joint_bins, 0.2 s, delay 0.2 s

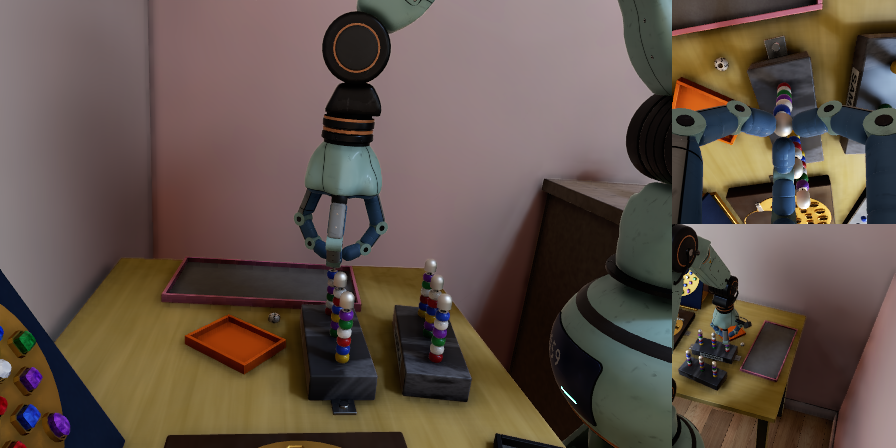R joints -4 15 123 -2 33 -145, 377 23 927, 0 -1 -100, -87 50 0, 15, tips 0 -16 133, 14 8 132, -14 8 133. Torso joints 271. Base. Camera 344 601 1150, 6 -95 -29, -99 -9 9

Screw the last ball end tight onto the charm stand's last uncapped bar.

128 129 128 128 128 125 0 128 128 128 127 127 128 129 127 128 128 128 128 128
